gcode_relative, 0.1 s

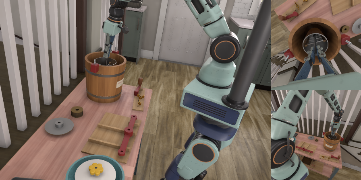R 607 -15 255, 16 4 -99, -21 98 0, 9. Base. Camera -119 916 685, 43 -77 -47, -84 -54 11

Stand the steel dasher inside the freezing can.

G91 G1 X-0.6 Y-0.4 Z0.4 A0.3 B-0.2 C0.0 S0.0
